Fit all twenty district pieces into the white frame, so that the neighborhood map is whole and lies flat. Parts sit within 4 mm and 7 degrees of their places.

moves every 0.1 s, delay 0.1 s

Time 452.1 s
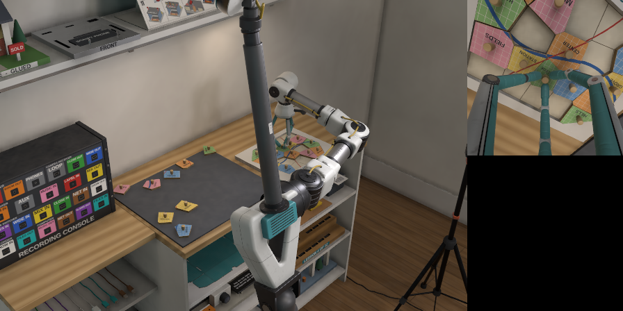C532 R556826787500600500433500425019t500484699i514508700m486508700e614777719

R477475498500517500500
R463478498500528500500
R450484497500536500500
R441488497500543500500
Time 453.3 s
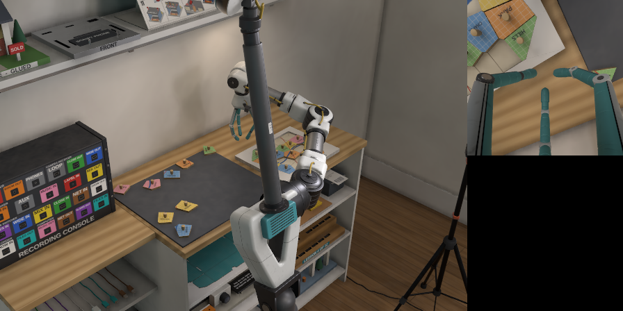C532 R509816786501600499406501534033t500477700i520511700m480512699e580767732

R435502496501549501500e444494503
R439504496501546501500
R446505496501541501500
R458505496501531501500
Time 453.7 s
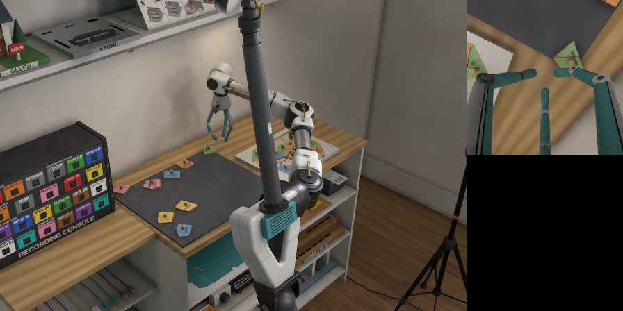C532 R488817785500600500436500577033t500477700i520511700m480512699e562764733

R471505497500522501500
R484503498500513500500
hold
hold
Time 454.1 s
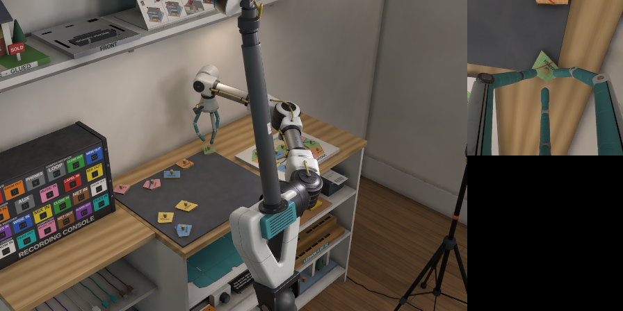C532 R477819785500600500461500592033t500477700i520511700m480512699e552764733

R500498498
hold
hold
R501510497t500506500i495497500m505497500
R501520497t500512500i490495500m510494500
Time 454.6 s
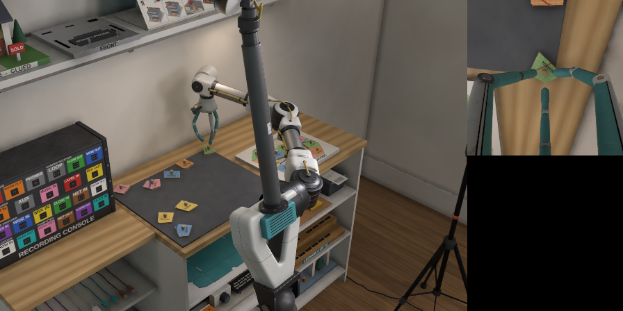C532 R476819785500600500463500593033t500477700i520511700m480512699e551764733

R501525497500499500500t500512500i490494500m510494500
R501522498t500504499i496498499m504498499
R500514498t500508497i491494496m509495496
Rt500501500i499500500m501500500
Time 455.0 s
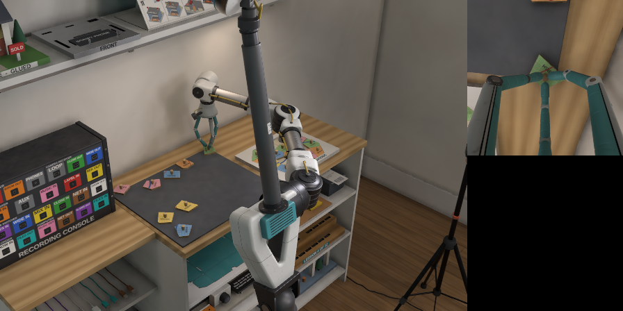C532 R476826784500600500462500593010t500489700i510506699m490506699e552768733

Rt500505499i494497499m506497499
Rt500508498i490494497m510494497
Ri489494496m511493496
R501499498t500508497i490495496
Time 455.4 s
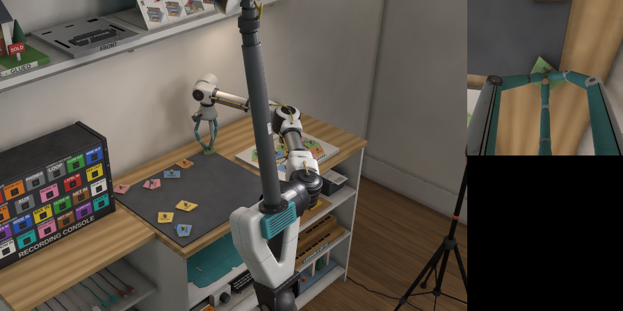C532 R476828784500600500462500593008t500491699i509505699m490506699e553769734

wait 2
R502494498500499500500e500496499
R506489497500497500500
R515480494501490500500
R528474490501481500500
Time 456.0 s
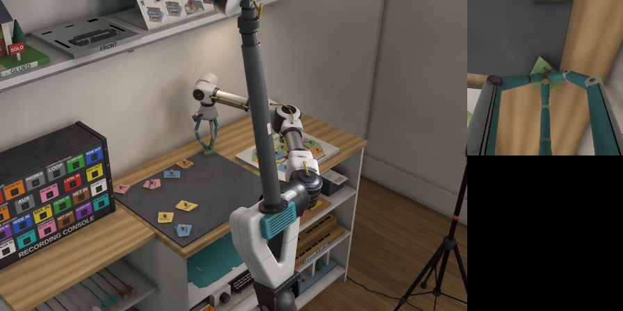C532 R477827784500600500461500592008t500491699i509505699m490506699e554768734

R544474485500470501500
R559478481500460500500
R569483478499453500500
R575487476500449499500e571506490
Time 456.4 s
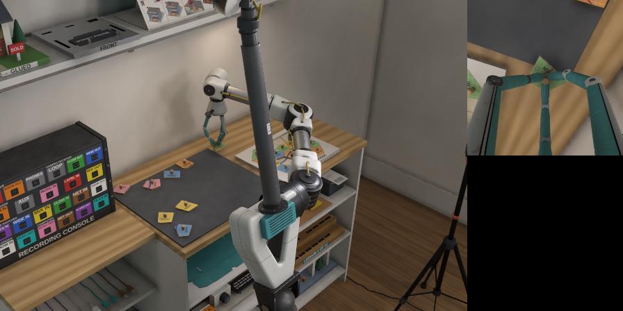C532 R489820781499600501437499578008t500491699i509506699m490506699e567766734

R577491475500448499500
R578494475500447499500
R577497474499447499500
R577499475499446499500
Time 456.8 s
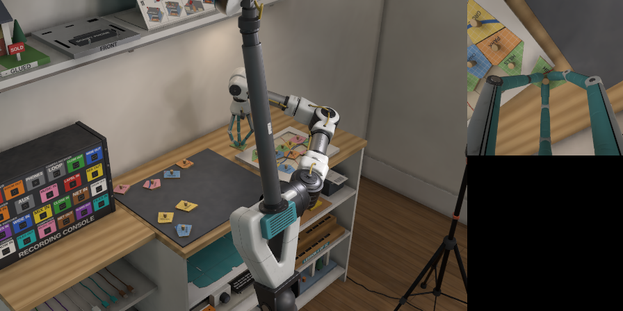C532 R513817774499600501405499532008t500491699i509506699m490506699e591769729

R577500475499446499500
R578500475499446499500
R578501475500446499500
R577502475500447499500t500507498i489496496
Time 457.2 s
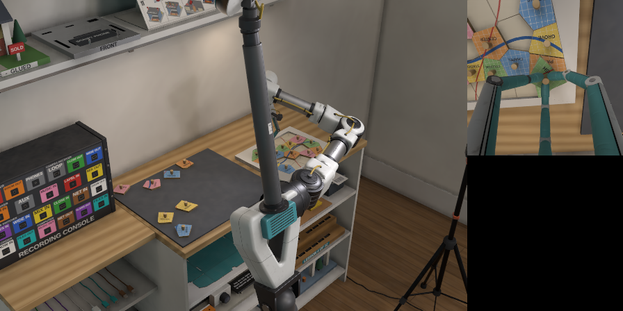C532 R538817766499600501403499474008t500491699i509506699m490506699e612774720

R572503477500450499500
R564503479500456499500e542518463
R549504484499465499500
R533504488499475499500t500505498i492496497m509495496
